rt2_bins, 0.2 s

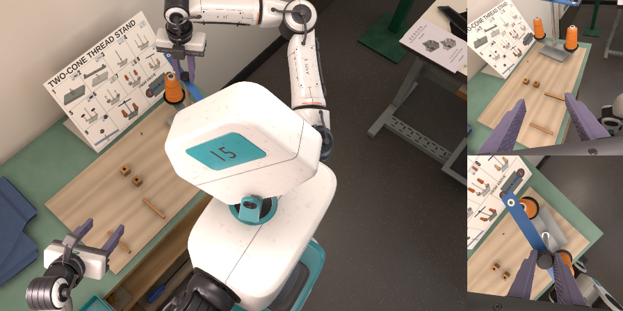R 483 -304 319, 0 0 -100, -90 -43 -1, 28. L 376 183 305, 28 -70 -66, -93 -36 -1, 70. Base. Camera -78 318 1334, 25 -41 -88, -84 -54 1

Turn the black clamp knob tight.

0 128 128 128 128 128 128 159 128 128 128 128 128 128 116 128 128 128
